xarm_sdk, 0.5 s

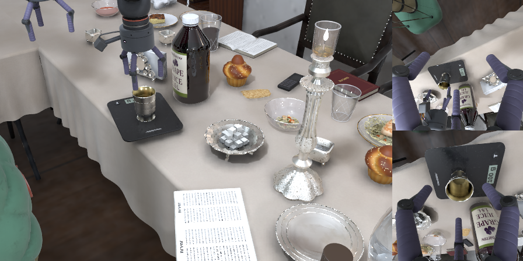R 551 155 143, 1 0 -100, -26 97 0, 94. L 388 328 253, 0 0 -100, 0 100 0, 102. Camera 105 -704 646, 48 66 -57, 81 -59 0
right.set_servo_cartesian([550.5, 154.7, 143.0, -180.0, 0.3, -165.1])
right.set_gripper_position(783)
left.set_servo_cartesian([387.6, 328.4, 252.9, -180.0, -0.2, 180.0])
left.set_gripper_position(850)

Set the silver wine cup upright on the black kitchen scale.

right.set_servo_cartesian([479.7, 109.2, 194.3, -179.9, 0.0, -165.0])
left.set_servo_cartesian([387.3, 328.1, 253.2, -180.0, -0.1, 180.0])
